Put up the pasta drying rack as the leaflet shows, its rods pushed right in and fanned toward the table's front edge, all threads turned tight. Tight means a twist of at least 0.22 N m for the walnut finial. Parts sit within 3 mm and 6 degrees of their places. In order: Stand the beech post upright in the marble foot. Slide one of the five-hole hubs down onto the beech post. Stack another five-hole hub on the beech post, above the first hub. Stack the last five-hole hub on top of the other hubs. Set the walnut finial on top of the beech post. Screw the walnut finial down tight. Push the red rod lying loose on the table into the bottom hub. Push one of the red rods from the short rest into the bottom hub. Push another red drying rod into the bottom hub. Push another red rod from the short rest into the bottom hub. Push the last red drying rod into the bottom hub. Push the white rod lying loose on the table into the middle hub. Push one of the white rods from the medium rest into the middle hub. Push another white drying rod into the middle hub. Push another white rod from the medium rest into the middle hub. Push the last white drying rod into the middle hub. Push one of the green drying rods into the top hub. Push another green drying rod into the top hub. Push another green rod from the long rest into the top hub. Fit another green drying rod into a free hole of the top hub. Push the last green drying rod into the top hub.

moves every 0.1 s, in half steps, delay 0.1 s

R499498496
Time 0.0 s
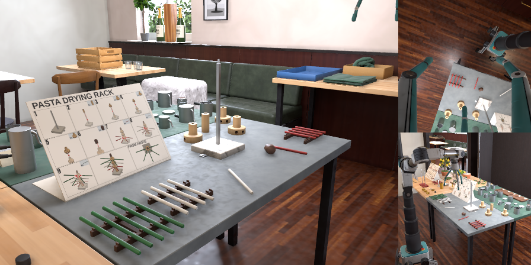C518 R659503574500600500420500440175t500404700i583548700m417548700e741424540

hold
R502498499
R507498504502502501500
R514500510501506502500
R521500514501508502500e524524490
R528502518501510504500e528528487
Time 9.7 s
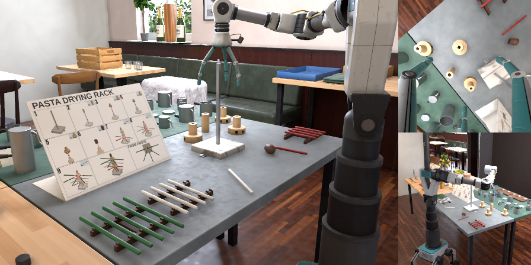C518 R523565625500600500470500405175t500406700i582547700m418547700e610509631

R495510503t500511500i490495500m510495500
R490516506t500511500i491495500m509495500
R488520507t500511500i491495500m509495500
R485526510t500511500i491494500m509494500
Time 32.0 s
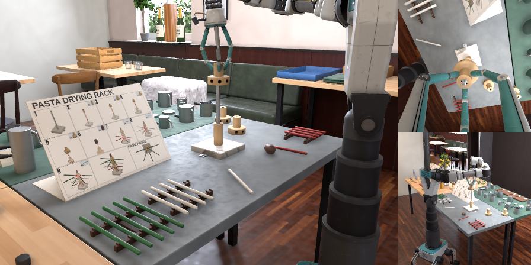C518 R516550578514599492501508600031t500478699i520512699m482511700e582489625

R493616502476500460500i489492497e450558480
R498616499483500472500
R502612499490500483500i490492498
R505600497
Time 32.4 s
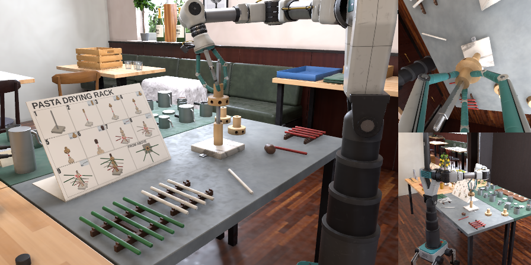C518 R516566578533592480504519598032t500478699i519511698m480511700e576496623

R505584497i491493498
R507560496
R505538495
R507520496
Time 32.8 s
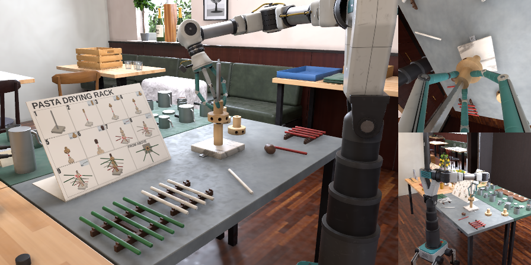C518 R516581578536591479505520598032t500478699i519511698m480511700e573502622

hold
hold
R505504497499506498500
R505504497499510498500
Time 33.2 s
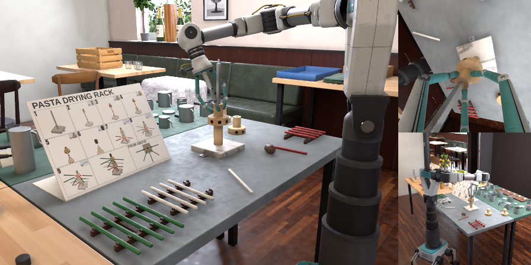C518 R516583578536591479505520598032t500478699i520512698m480511700e573503621

hold
R507504498500506500500
Ri491493499m509495497
hold
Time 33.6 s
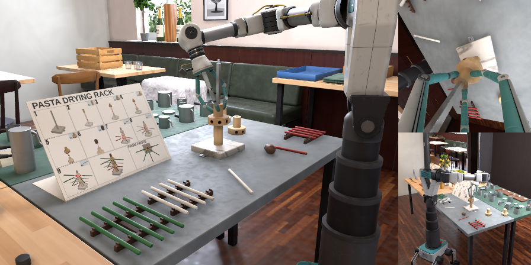C518 R516583578535591477509521597032t500478699i520511698m481511700e574503622

hold
Rt500506499i493496499m507497498
R503502497t500502500i497498500m502499500
Rt500499500i501500500m499500500
R501500498t500499500i501501500m499501500
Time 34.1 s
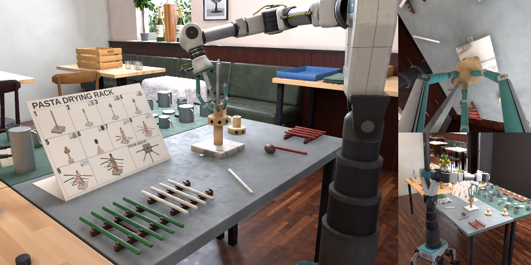C518 R516583578535591477510521597034t500476700i521511699m480511700e575503622

R496492501t500498500i501501500m499501500
R486480506t500498500i502501500m498502500
R470464519t500494500i505503500m494504500
R457452529t500498500i502501500m497502500
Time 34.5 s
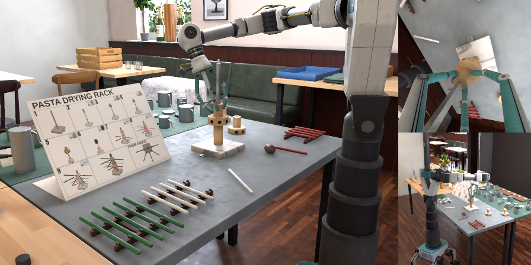C518 R515582579535591477510521597039t500473700i523513699m478513700e574503622

R457450542501500502500t500495499i505503500m495503499
R470460550503500505500t500497500i503502501
R500484560506500508500m497501500
R530510573509500513500e560488529
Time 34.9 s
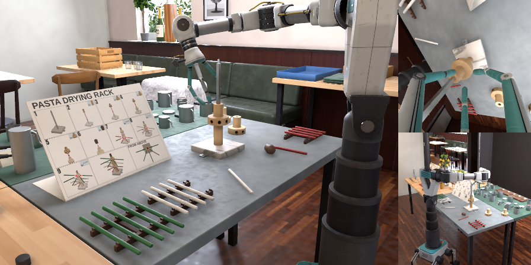C518 R508575586534591477510521597051t500468699i528516699m472516699e571500620

R559532587514500518500
R578548601514500523500
R588556608516500523500
R591558613516500523500
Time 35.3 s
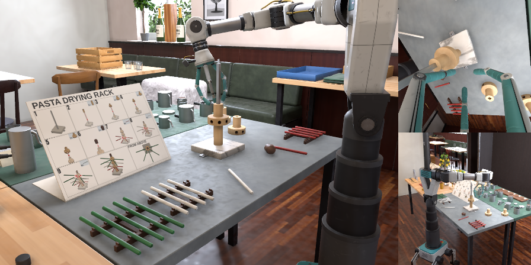C518 R517581601525596484508515599052t500468700i528516700m472516700e583499626

R593558613518500524500
R592558611518500526500
R588554603516500523500
R578550594513500520500
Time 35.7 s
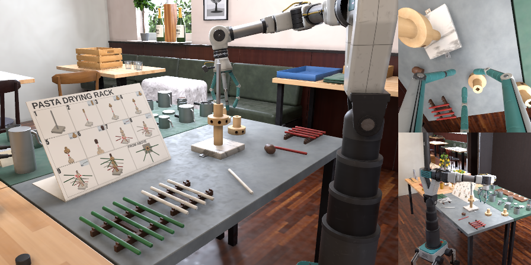C518 R530592620511599493507506600052t500468700i528516700m472516700e607500632

R562540575512500516500
R548530557509500513500
R532518536
R519508520505500505500
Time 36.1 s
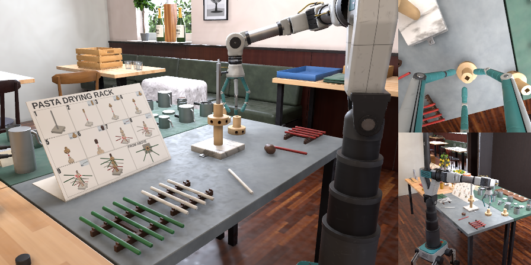C518 R540599633502600499506501600052t500468700i528516700m472516700e623500633

R508502508
hold
hold
R502498499
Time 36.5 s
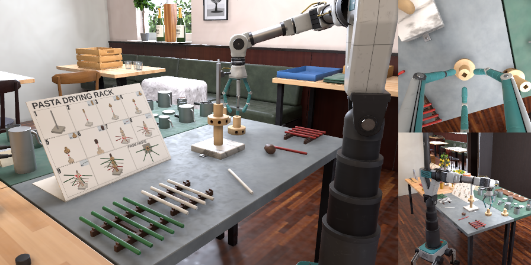C518 R541600636500600500506499600052t500468700i528516700m472516700e626500632

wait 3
R501510496
R503524497
R503540497
R502550499499500502500t500503500i497499500m503499500
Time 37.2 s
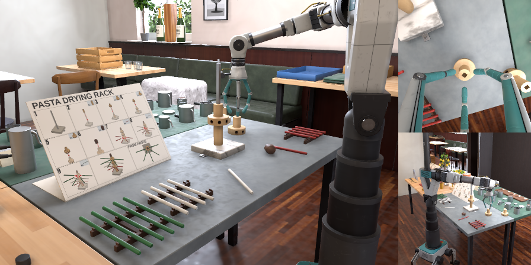C518 R542601636501600500506500600052t500468700i528516700m472516700e626500632

R501546498t500506500i495497500m505498500
R501536496i495497500m505498500
R501518496t500506500i495497500m505497500
Rt500506500i495497500m504497500
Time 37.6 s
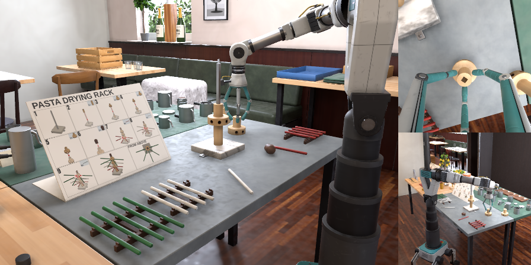C518 R541609636500600500506500600042t500473700i524514700m476514700e624502632

Rt500506500i495497500m504497500
Rt500501500i495497500m504497500
Ri499500500m505497500
Rt500503499i497498499m501499499
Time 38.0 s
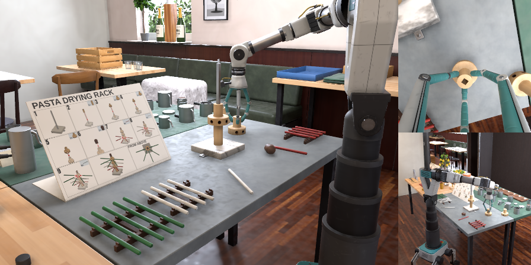C518 R542610636500600500506500600032t500477700i520512700m481510700e624502632

Rt500510497i490494496m508496497
Rt500515496i483490494m514492495
R501492498m515492495
R501480498t500512497m515491495
R499458496
R497432489500502500500
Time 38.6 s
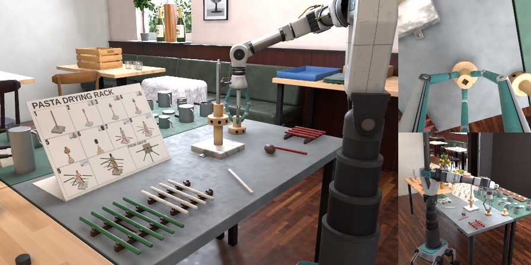C518 R542610636500600500506500600030t500480699i519512700m482511699e624502632

R492404475500506500500
R484378460500512500500t500513496i482488493m517490494
R478362444500518500500t500515495i480487492m519489493
R475356435501522498500t500517495i478486492m521488492
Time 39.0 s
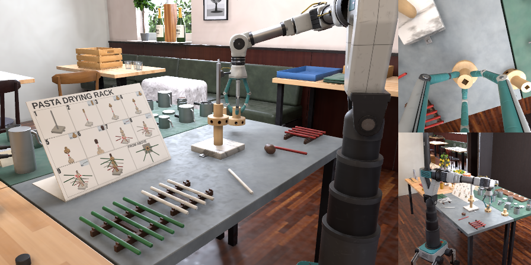C518 R540597633499600500509500600029t500480699i519512700m482511699e627500632

R472354428499524498500e478476504
R470354427499526498500t500516495i478486491e468472504
R470354427500526500500
R471354425500526500500
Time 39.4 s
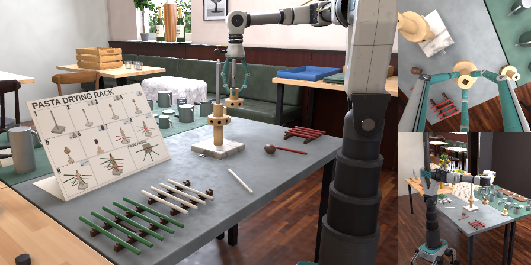C518 R536574622500600500522500598029t500480699i519512700m482511699e624496633

R473354426501524498500
R471354425501524498500
R471354425501524498500
R471354425500526500500
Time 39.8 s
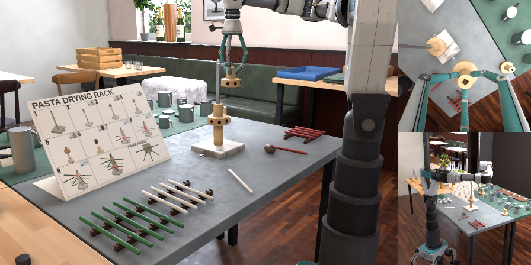C518 R531550611500600500536500593029t500480699i519511699m482511699e616491633

R476362421500526500500e435448488
R484376408498526499500
R496402395498526499500
R509436384500524500500
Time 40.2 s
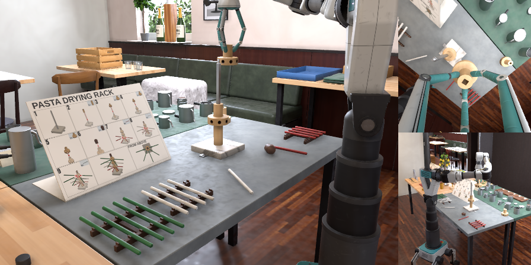C518 R526528599500600500549500587029t500480699i519511699m482511699e604483631

R516466390500522500500
R520488406500516500500
R519498433498512499500
R514502456499508498500
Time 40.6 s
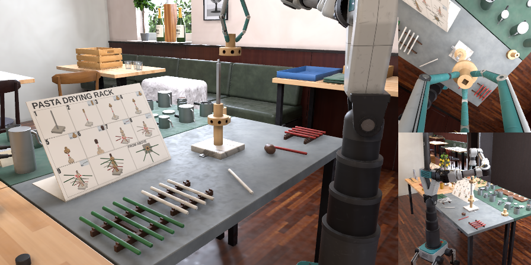C518 R528520580499600500560500580029t500480699i519511699m482511699e595478628

R509502475
hold
hold
hold
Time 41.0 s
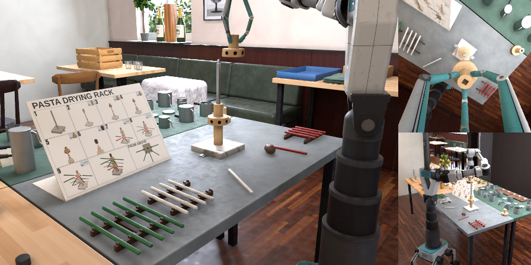C518 R529521576500600500562500578029t500480699i519511699m482511699e594478628

hold
hold
R501496496
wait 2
R486498498
R469498500500502500500
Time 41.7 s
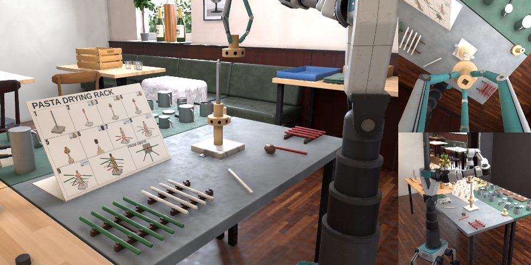C518 R529521576501600500562500578029t500480699i519511699m482511699e594478628

R449500503
R441500502500504500500
R445500503
R458500503
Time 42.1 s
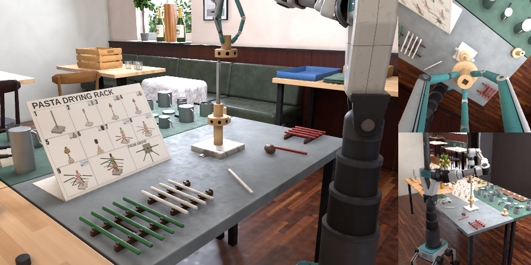C518 R521521576501600499563500577029t500480699i519511699m482511699e589478626

R473504501
R486506498m521487491
R495512496e502502501
R499514498e508500502
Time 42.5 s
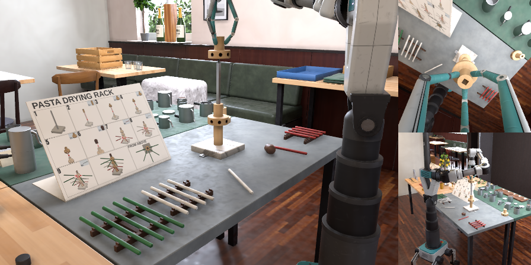C518 R517522577501600499564500577029t500480699i519511699m482511699e585478625

R501518496e511504505
R501520496
R501522496
R501522496
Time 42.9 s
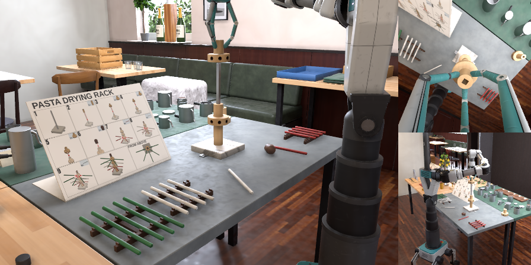C518 R516526577501600500564500577029t500480699i519511699m482511699e586478625

R503514497
R503506497
hold
hold
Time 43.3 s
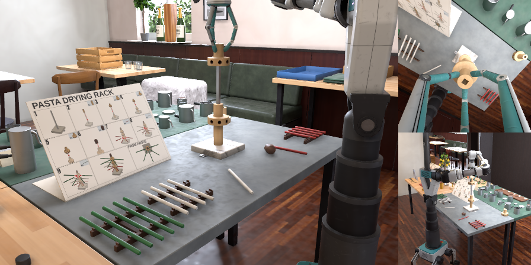C518 R516528577501600500564500577029t500480699i519511699m482511699e586479626

hold
R501508498
R501520498
R501546496
R503568497
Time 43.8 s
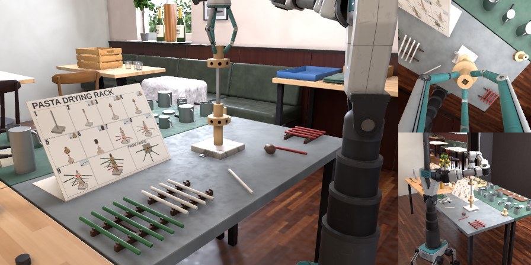C518 R516530577501600500564500577029t500480699i519511699m482511699e586480626

R503590497
R503604497
R501610496
R501608496501498502500
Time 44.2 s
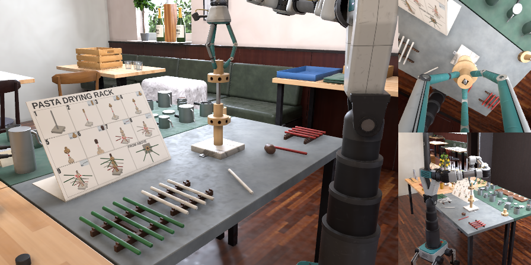C518 R516545577501600500564500577029t500480699i519511699m482511699e587485627

R501596496e511530505
R503580497
R503556497
R503536497
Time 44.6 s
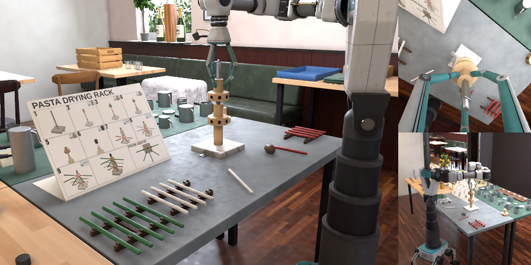C518 R516561577500600500563500578029t500480699i519511699m482511699e588491628

hold
R501504498
hold
hold
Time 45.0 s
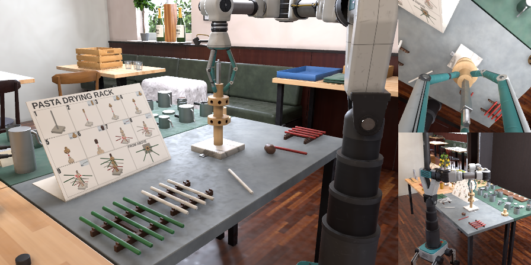C518 R516564577500600500563500578029t500480699i519511699m482511699e589492628

Rt500512496i483490494m516491494
R501500498t500504499i494496498m506497498
R501498498t500499500i501500500m499500500
R501496498t500499500i501501500m499500500
R501486498t500498500i501501500m499501500
R501472498t500498500i502501500m499501500
R499454504t500494500i504502500m495503500
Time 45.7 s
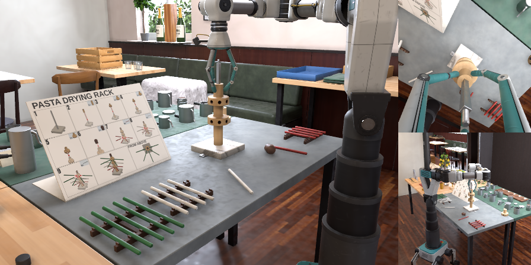C518 R516564577500600500563500578034t500477699i521513700m480512699e589492628

R496440515t500491500i507503500m492504500
R489442540
R481454567i503502500
R482478595
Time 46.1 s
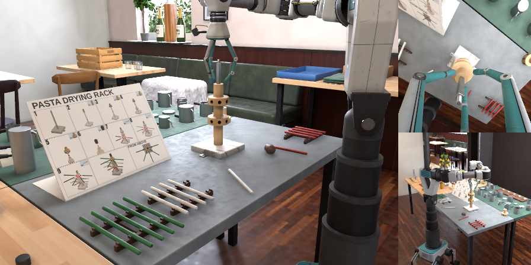C518 R514554583500600500563500578051t500468699i528516700m472516699e590489628

R489504613
R504532626
R517552633
R526566638
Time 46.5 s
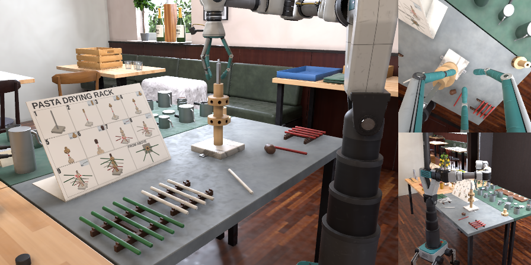C518 R513556600500600500563500578051t500468699i528516700m472516699e595491630

R530570639
R530572639
R528572639
R530572639e532512505
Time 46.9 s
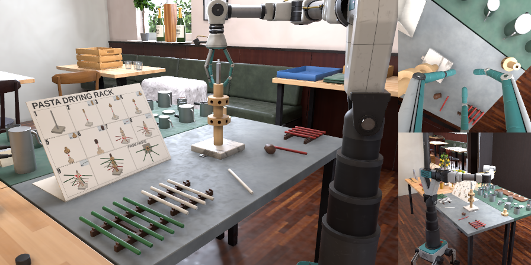C518 R518568623500600499563500578051t500468699i528516700m472516699e605495632

R528572639
R529570641
R528570639
R530572639
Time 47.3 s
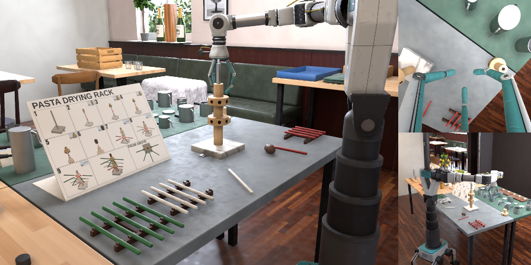C518 R522581646500600499563500578051t500468699i528516700m472516699e610497632

R528570637
R528568630
R525560619
R523550598
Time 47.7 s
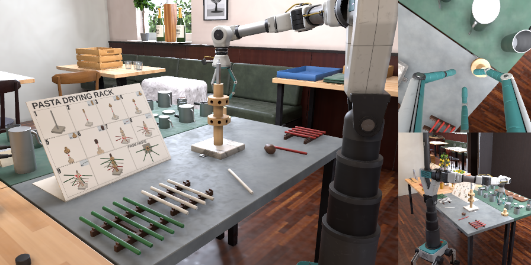C518 R526593669500600499563501578051t500468699i528516700m472516699e607501632

R517536573
R512522547
R507512527
hold
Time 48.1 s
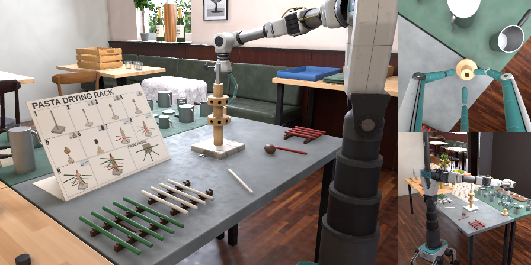C518 R529599682500600500563500578051t500468699i528516700m472516699e601505631

hold
hold
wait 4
R503508497
R503522497
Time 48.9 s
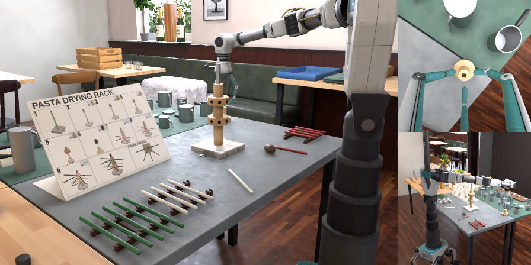C518 R529600682500600500563500578051t500468699i528516700m472516699e601506631

R504540495
R504548495t500502500i497498500m502499500
R504544495t500504500i496497500m504498500
R503534497i496497500
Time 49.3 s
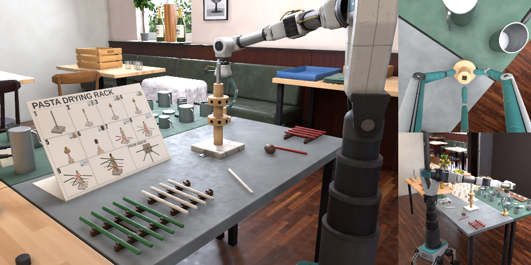C518 R529605682500600500563500578051t500468699i527516700m472516699e599508630

R502518494t500504500i496497500m503498500
R501506496t500504500i495498500m503498500
Rt500504501i495498500m503498501
R503496497t500504501i495498500m503498501
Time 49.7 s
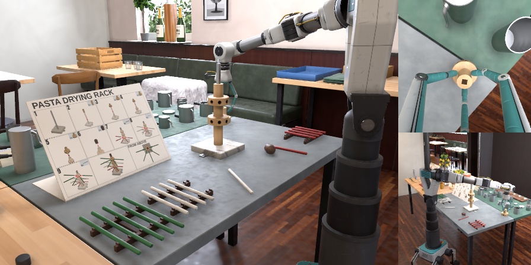C518 R529610682500600500563500578039t500474699i522512700m477513699e598510629

Rt500505500i496497500m504498500
Rt500506500i500499500m505497500
Rt500502499i498498499m502499499
Rt500508497i490494496m509495497
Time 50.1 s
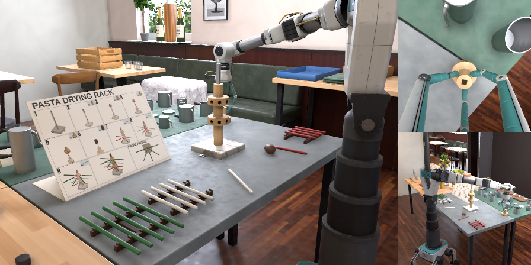C518 R529610682500600500563500578032t500478700i519511700m480512700e598510630

R503490497t500512496i483490494m514491495
R501478496t500513496m515491495
R501452488500496500500
R501422475500492500500
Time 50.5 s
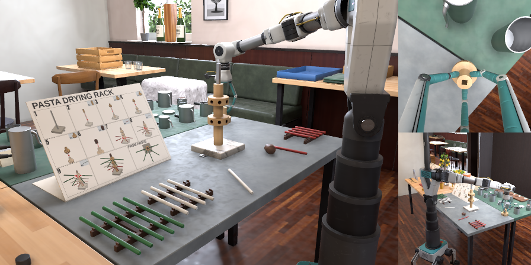C518 R529610682500600500563500578030t500479699i518511699m481511699e599510630

R499398450500484500500m515491495
R498386416500474500500t500513496i482489494m517490494
R496382389500464500500t500515496i480488493m519488493
R494382372498456499500t500516495i478487492m521487492e554456507
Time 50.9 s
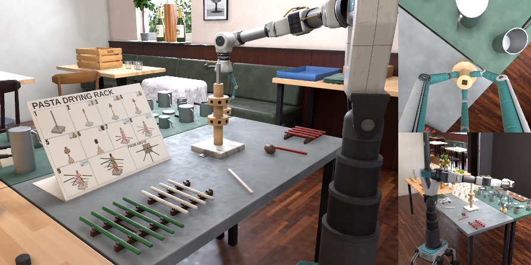C518 R529594674499600500555500583030t500479699i518511699m481511699e609502632

R494382365499454498500
R495382362499454498500
R495382362499454498500m522488492
R495382362498454499500
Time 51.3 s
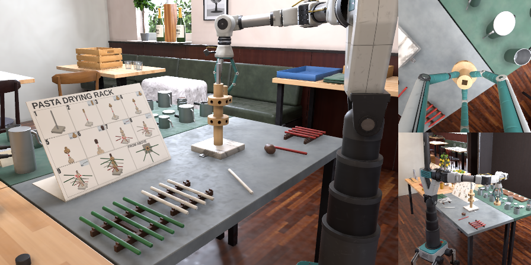C518 R528577655500600501535499594029t500479699i517511699m481511699e615497633

R495382362498454499500
R493384361499454498500
R493384361499452498500
R493384361499452498500
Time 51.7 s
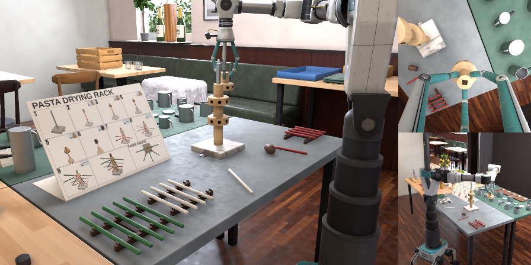C518 R527559633499600501510499599029t500479699i518511699m481512699e616493633

R492382363498454499500
R494382364498454499500
R493386367498456499500e443454488
R496394374499458498500
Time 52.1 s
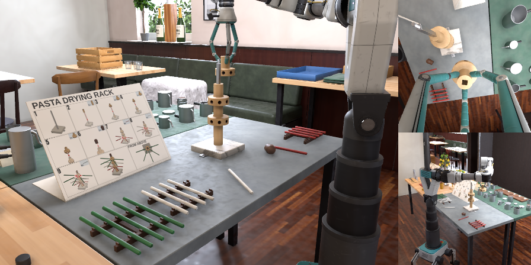C518 R525540611499600501484499599029t500479699i518511699m481512699e609489632

R497408391499464498500
R499426413501470498500
R500448440500480500500
R500468463500488500500
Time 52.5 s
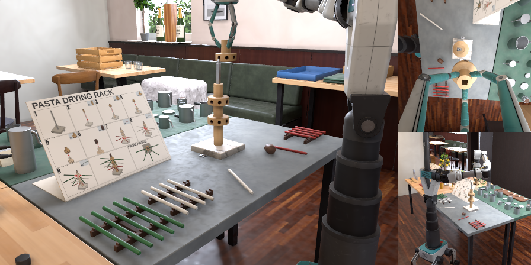C518 R524525593500600500463500593029t500479699i518511699m481512699e599481630

R500480479498494499500
hold
hold
hold
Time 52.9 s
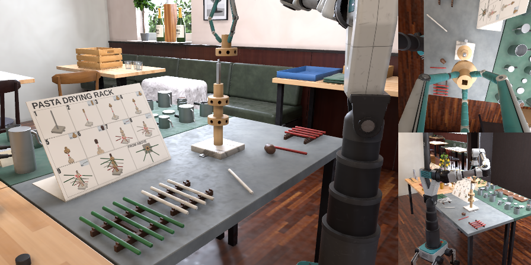C518 R524521588500600500457500591029t500479699i518511699m481512699e596479629

hold
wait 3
R494498484502502501500
R484498469
R472500453503504503500
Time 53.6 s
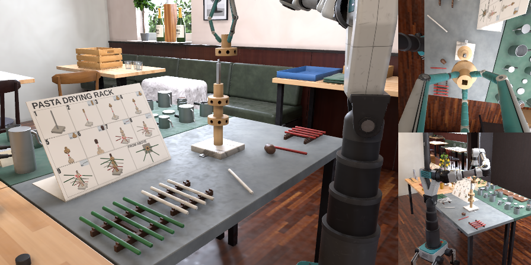C518 R523521587500600500458500591029t500479699i518511699m481512699e595479629

R467500445503504503500
R471500448503504503500e463486485
R477500456502504501500e474482489
R485504471e490482493
